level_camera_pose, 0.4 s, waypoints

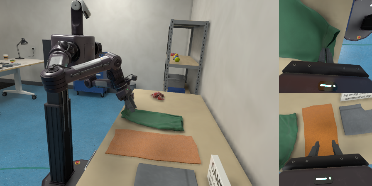R -10 383 959, 51 85 -8, -16 0 -99, 42. L -62 559 1394, 9 100 -2, -99 10 13, 3. Base. Camera 1417, 2 29 96, 100 -6 0
R498596490551585492484500401042 L485640599509600498401510513003 B500500500

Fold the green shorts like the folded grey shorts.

L487645598516599498402516513000
